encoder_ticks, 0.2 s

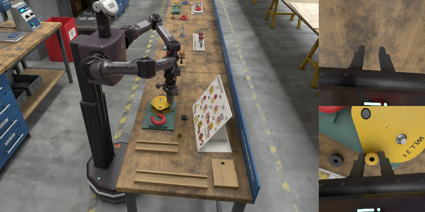R joints 98 1 -110 87 -70 8 130, 433 59 946, 0 0 -100, -73 68 0, 29. L joints 107 67 -123 118 -71 -3 59, 391 302 940, 0 0 -100, -99 -17 0, 29. Torso joints 789. Base. Camera 750 -1258 1920, -23 77 -60, 96 28 -1
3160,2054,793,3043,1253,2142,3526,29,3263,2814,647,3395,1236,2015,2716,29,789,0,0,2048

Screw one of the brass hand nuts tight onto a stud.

3147,2057,810,3037,1234,2129,3688,44,3264,2813,647,3395,1235,2016,2716,29,789,0,0,2048
